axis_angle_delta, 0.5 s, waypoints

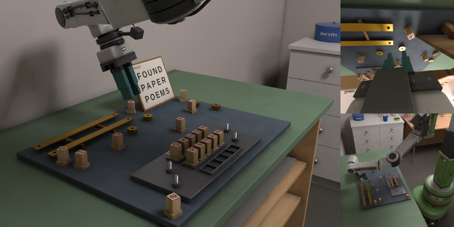R 841 -40 91, -37 -3 -93, 8 -100 0, 26. Base. Camera 335 718 385, 43 -83 -36, -89 -46 0

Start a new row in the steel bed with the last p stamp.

position: 4.8 -3.1 -2.6; rotation: -0.06 0.16 0.99 19.7
base: 0.0 0.0 0.0
